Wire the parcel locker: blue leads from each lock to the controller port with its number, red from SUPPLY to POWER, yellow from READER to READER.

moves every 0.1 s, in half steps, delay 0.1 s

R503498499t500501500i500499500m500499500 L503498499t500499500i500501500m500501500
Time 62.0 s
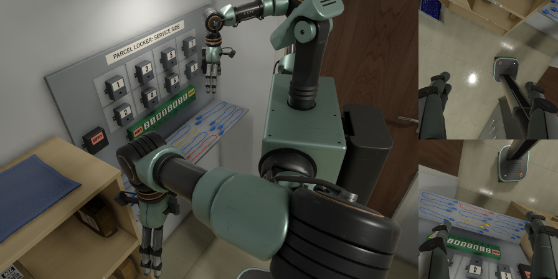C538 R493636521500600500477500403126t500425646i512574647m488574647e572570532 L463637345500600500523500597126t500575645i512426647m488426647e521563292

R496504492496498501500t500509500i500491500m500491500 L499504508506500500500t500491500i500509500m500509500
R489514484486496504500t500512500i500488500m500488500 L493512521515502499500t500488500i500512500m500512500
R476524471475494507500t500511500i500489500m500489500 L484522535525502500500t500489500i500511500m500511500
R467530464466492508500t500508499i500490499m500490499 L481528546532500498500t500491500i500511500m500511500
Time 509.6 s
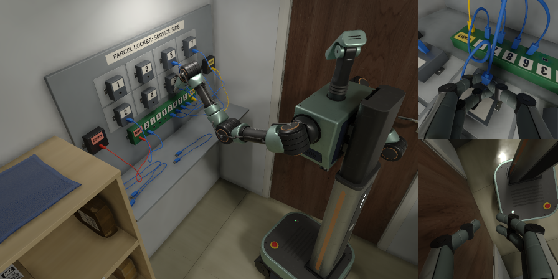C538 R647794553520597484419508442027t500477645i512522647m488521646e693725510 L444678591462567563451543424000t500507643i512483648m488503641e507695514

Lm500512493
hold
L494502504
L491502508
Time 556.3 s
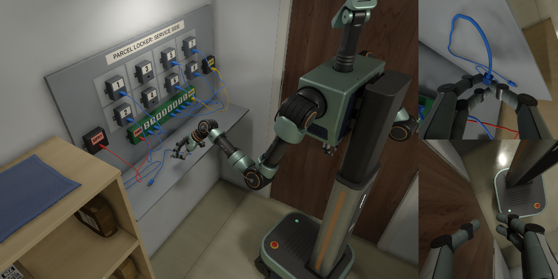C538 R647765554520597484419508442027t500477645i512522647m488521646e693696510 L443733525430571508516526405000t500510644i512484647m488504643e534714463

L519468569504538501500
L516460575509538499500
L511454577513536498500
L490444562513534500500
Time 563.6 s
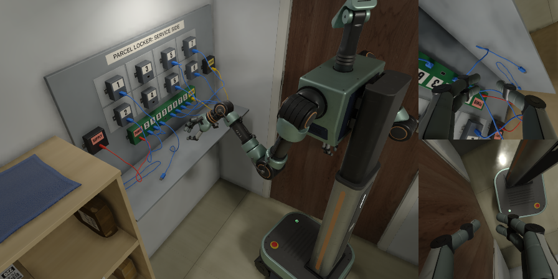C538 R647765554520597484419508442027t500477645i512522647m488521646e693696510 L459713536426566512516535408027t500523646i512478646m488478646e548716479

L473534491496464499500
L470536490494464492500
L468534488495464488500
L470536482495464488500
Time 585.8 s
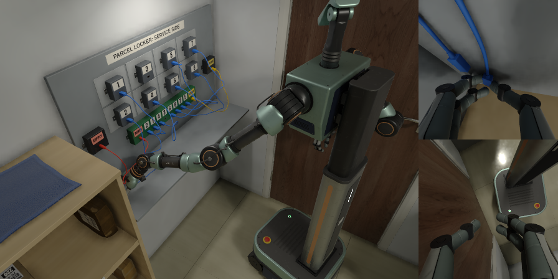C538 R637765562520597484419508442027t500477645i512522647m488521646e683696518 L375751478429569484545527415002t500510642i512485645m488498640e491689467

L505474497i500529486
L506462496t500481490i500527489m500505499
L508466496t500487494i500523491m500501501
L507480498t500492497i500519493m500497502
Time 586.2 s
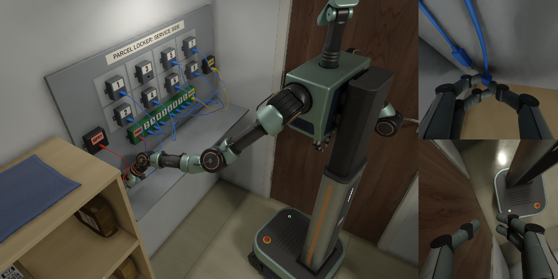C538 R637765562520597484419508442027t500477645i512522647m488521646e683696518 L376747478430569484545527415000t500508641i512483646m488502639e492690463

Lt500493498i500516494m500496502
L502496501t500492497
Lt500490496i500517494m500499501
hold
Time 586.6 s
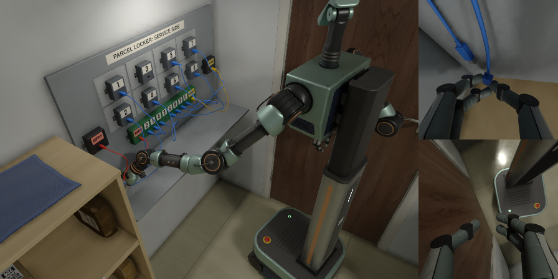C538 R637765562520597484419508442027t500477645i512522647m488521646e683696519 L376745477430569484545527415002t500511643i512485646m488499641e492690462

hold
L528498505t500488495m500501500
L558500510
L588504514498498499500
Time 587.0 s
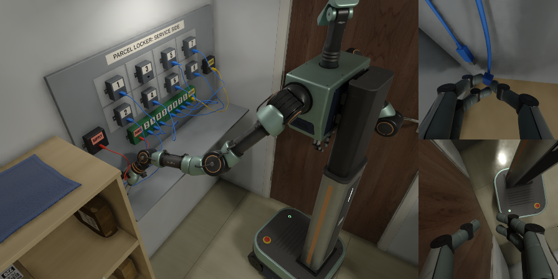C538 R637765562520597484419508442027t500477645i512522647m488521646e683696519 L379745478430569484545527415001t500511644i512485646m488499642e493691460

L605502520t500485492i500520492m500504498
L612504524t500481490i500523490m500506497
L611504528t500478488i500525489m500508496
L612504530499498497500t500476486i500528487m500510495
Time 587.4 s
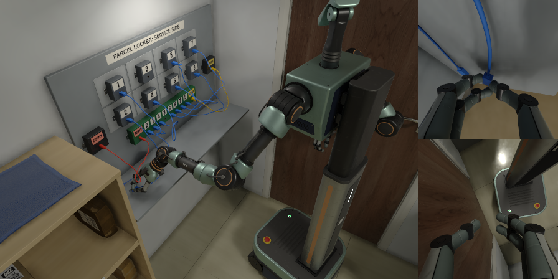C538 R637765562520597484419508442027t500477645i512522647m488521646e683696518 L400746482430569483546526415000t500510644i512485646m488501641e504697447

L610502531t500474483i500531484m500511493
L609498533t500473482i500533483m500511493
L608496537500498500500t500472482i500534482m500512493
L604494542t500473483
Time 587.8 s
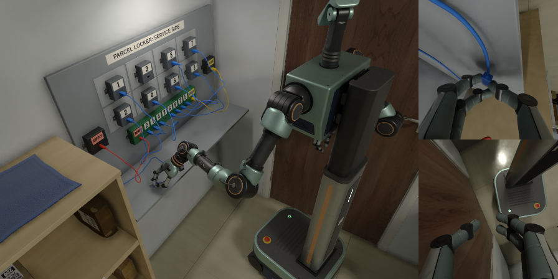C538 R637765562520597484419508442027t500477645i512522647m488521646e683696519 L423746488430570482547525415000t500508643i512484647m488503640e515702440

L599492551502502501500
L595488563503506499500
L587484570501512498500
L575482579501520498500t500478487i500531485m500507496
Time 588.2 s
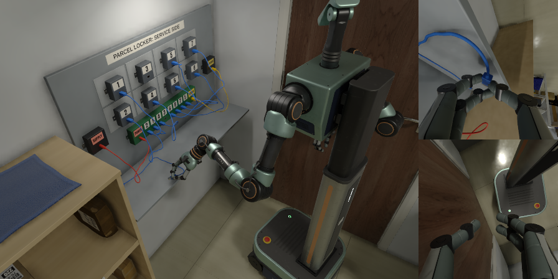C538 R637765562520597484419508442027t500477645i512522647m488521646e683696518 L443745499430570485545527415000t500508643i512484647m488504640e529710444

L567478585501526498500t500483491i500527488m500503498
L550472586501532498500t500489495i500522491m500499501
L537468588501536498500t500491497i500520492m500497502
L524468581501540498500t500490496m500498501
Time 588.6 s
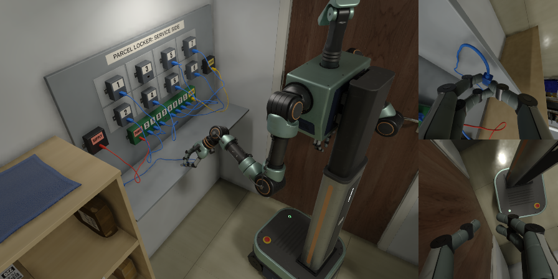C538 R637765562520597484419508442027t500477645i512522647m488521646e683696518 L455740517430571499528526408000t500509644i512484647m488503641e544717457

L515466576503540499500
L507464570502540501500
L505464569502540501500
L504460571504540499500
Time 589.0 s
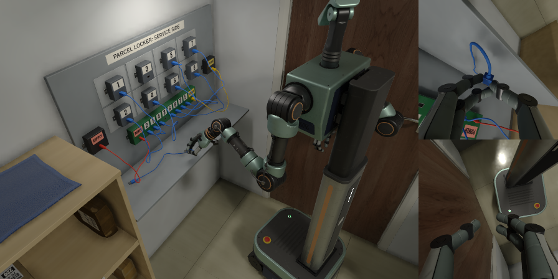C538 R637765562520597484419508442027t500477645i512522647m488521646e683696518 L458733533432571519501526404000t500511645i512485647m488501641e547719465

L502456570507538498500
L495448574509530497500
L486444575512526495500
L463444568509526499500
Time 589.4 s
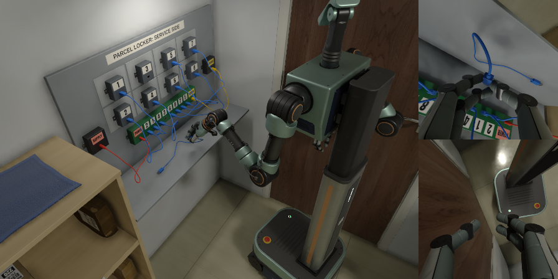C538 R637765562520597484419508442027t500477645i512522647m488521646e683696519 L458724549440571538479532407000t500511645i512485647m488501641e541718471

L442448557503532503500
L431460543501536504500
L434470533501536504500t500486493i500520491m500501499
L447482521503528503500t500482491i500523490m500504498
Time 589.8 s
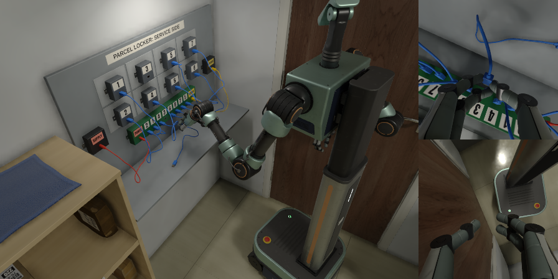C538 R637765562520597484419508442027t500477645i512522647m488521646e683696519 L447715560450569552458533415000t500511645i512485647m488501641e523713476

L458486514504520501500t500483491m500503498
L470490509502512501500t500484492i500518494m500501500
L474492508500508500500t500486493i500517494m500499501
L480496508500504500500
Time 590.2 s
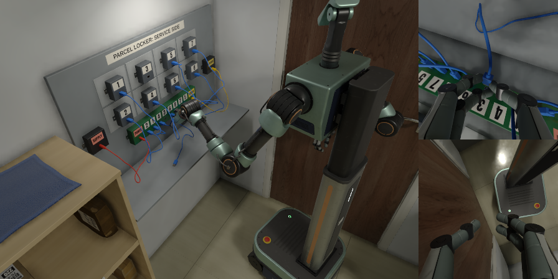C538 R637765562520597484419508442027t500477645i512522647m488521646e683696519 L439712564456568559447534422000t500510644i512484647m488502641e511708475

L485496506500502500500t500486493m500501500
L493498502
hold
hold
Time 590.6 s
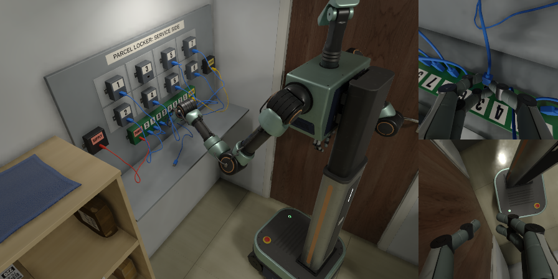C538 R637765562520597484419508442027t500477645i512522647m488521646e683696519 L436712565457568559446534423000t500509644i512484647m488502642e509706477

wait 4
L502500501
hold
L500500500
hold
hold
hold
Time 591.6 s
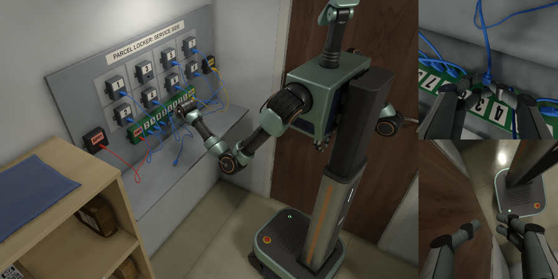C538 R637765562520597484419508442027t500477645i512522647m488521646e683696518 L436712565457568559446534423000t500509644i512484647m488502642e509706477

L494498504502500501500
L486498510
L483498513503500499500
L484498511
L484498510503500499500t500484492i500520492m500502499
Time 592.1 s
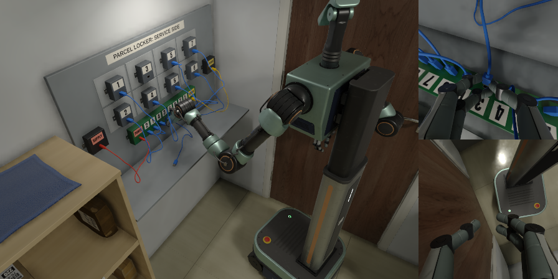C538 R637765562520597484419508442027t500477645i512522647m488521646e683696519 L434712566457568560446534423000t500509644i512484647m488502642e508705479

L487498508t500481490i500523491m500505498
L489500507t500478487i500526489m500507496
L491502508t500475484i500528487m500510494
L491502508t500472482i500532485m500512493
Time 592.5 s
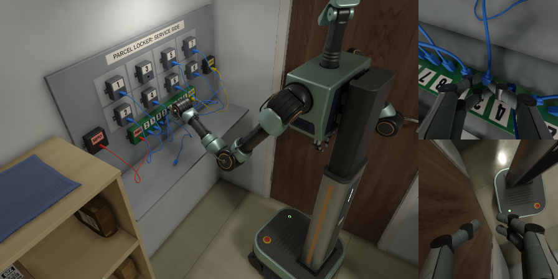C538 R637765562520597484419508442027t500477645i512522647m488521646e683696519 L431712568457567560447535423000t500508644i512484648m488503641e507704481

L491502508t500470480i500534483m500513492
hold
Lt500471480
hold
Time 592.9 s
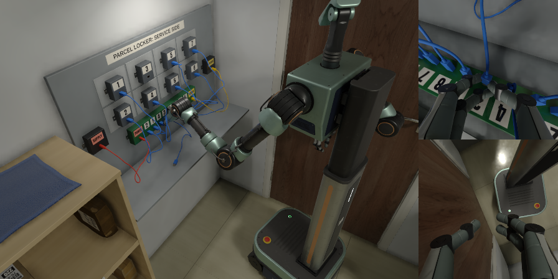C538 R638765562520597484419507442027t500477645i512522647m488521646e683696519 L430712568458568560447535423000t500507643i512483648m488504640e506703482

hold
hold
hold
L491502508
L486504512
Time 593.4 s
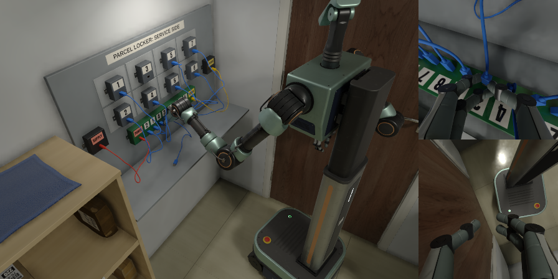C538 R638765562520597484419508442027t500477645i512522647m488521646e683696519 L430712568458568560447535423000t500507643i512483648m488504640e506703482

L482504515
L478506516
L475506519
L472508520
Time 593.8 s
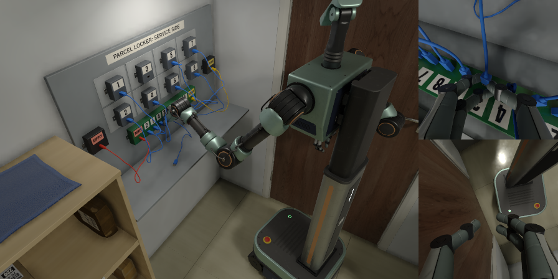C538 R638765562520597485419507442027t500477645i512522647m488521646e683696519 L429712569458568560447536423000t500506642i512483648m488504640e506703483

L472508522
L476510522
hold
hold
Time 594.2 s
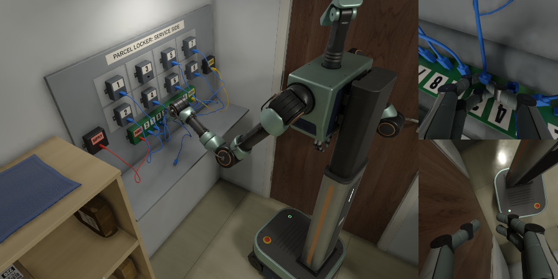C538 R638765561520597485419507442027t500477645i512522647m488521646e683696519 L428712569458568561447536423000t500505641i512482648m488505639e505702484

hold
hold
L479512520
L479516520
L481518521
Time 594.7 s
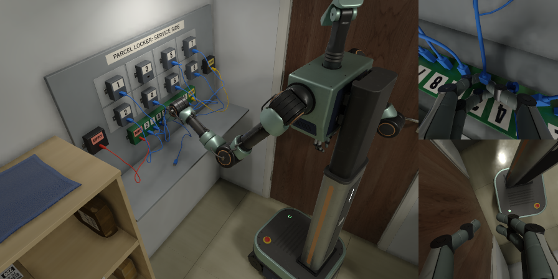C538 R638765561520597485419507442027t500477645i512522647m488521646e683696519 L428712569458567561447536423000t500505641i512482648m488505639e505702484

hold
L479518520
L477516518
L479514520
L481512521
L480514523
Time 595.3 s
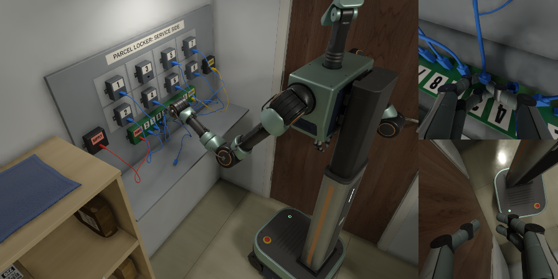C538 R638765562520597485419507442027t500477645i512522647m488521646e683697519 L428712569458567561446536423000t500505641i512482648m488504639e505702484

L482516524
hold
L481516521
hold
hold
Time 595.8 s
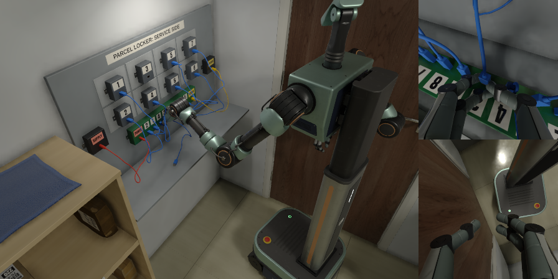C538 R638765561520597485419507442027t500477645i512522647m488521646e683696519 L428712569458567561447536423000t500505641i512482648m488504639e505702484

L484512516
L487510513
L493506508
L497504503
L500502500
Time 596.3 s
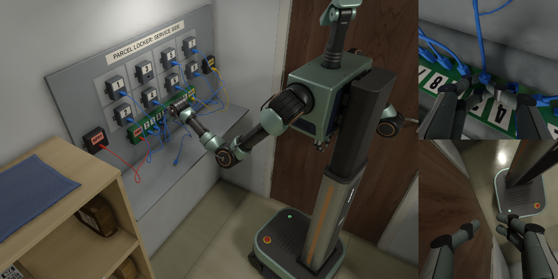C538 R638765562520597484419507442027t500477645i512522647m488521646e683696519 L428712569458567561447536423000t500505641i512482648m488504640e505702483

L505500497
L510498495
L516498490
L528498484
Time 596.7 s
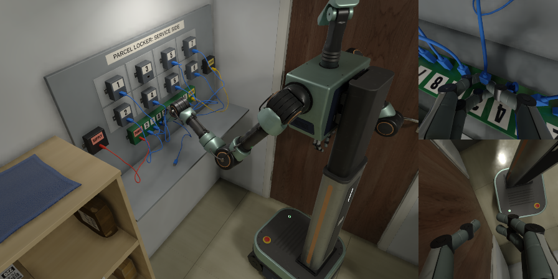C538 R637765562520597484419508442027t500477645i512522647m488521646e683696519 L428712569458567561447536423000t500505641i512482649m488504640e506703482

L541496478500498500500t500477486i500534484m500510495
L567496469500492500500i500533484m500509495
L590500462500486500500t500482490i500529487m500505498
L600520463502480501500t500487494i500524490m500501500
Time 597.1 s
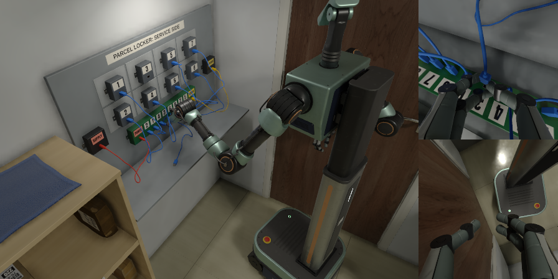C538 R637765562520597484419508442027t500477645i512522647m488521646e683696519 L436712565456567560448535422000t500505642i512482649m488504640e510707476

L592540469505474504500t500485492i500526489m500503499
L574570478509468505500t500481489i500528487m500506497
L551586487511466506500t500481489
L529596495509468505500t500486493i500523491m500502500
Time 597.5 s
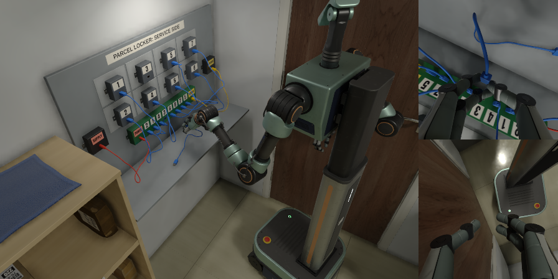C538 R637765562520597484419508442027t500477645i512522647m488521646e683696518 L454720558445564553462537415000t500506643i512482649m488503641e532716471

L511590499505472504500t500489495i500521492m500500501
L495578503503478503500
L484566503502482501500t500488494
L480552504502488501500i500520492
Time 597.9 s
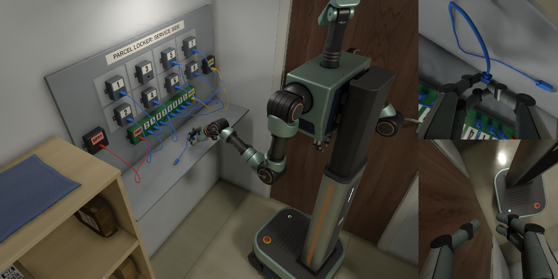C538 R637765562520597484419507442027t500477645i512522647m488521646e683696518 L457738557434560544478541411000t500507644i512482649m488502642e550719475

L482536503500492500500t500487493
L492518499
L498502499500498500500
hold
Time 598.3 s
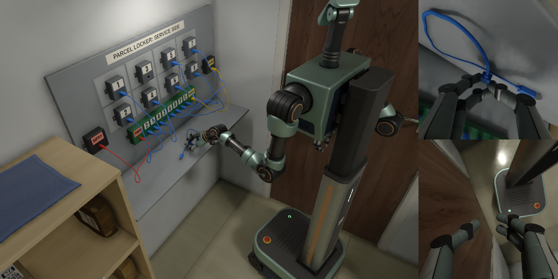C538 R637765562520597484419508442027t500477645i512522647m488521646e683696518 L454746558431560540484541410000t500507643i512482649m488502642e549719477

hold
hold
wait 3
L499498497
hold
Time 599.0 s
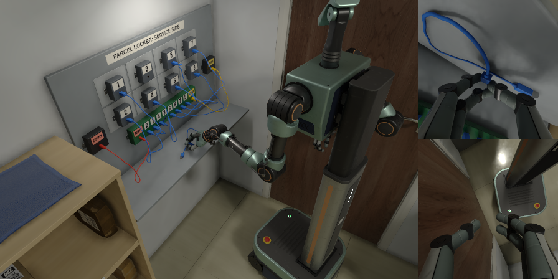C538 R637765562520597484419508442027t500477645i512522647m488521646e683696519 L454746558431560540484541410000t500507643i512482649m488502642e549719478

hold
hold
L504502493499510502500
L507504485497522503500
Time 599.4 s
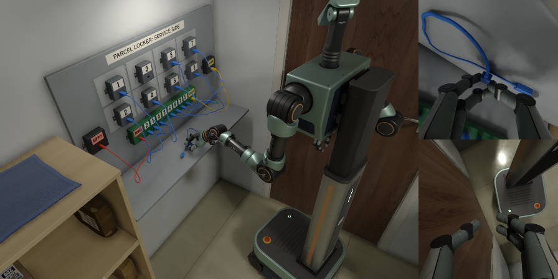C538 R637765562520597484419508442027t500477645i512522647m488521646e683696519 L454746558431560540484541410000t500507643i512482649m488502642e549719477

L507506479497528503500
L507506477497530501500
L507506479497530501500
L506508481497528501500
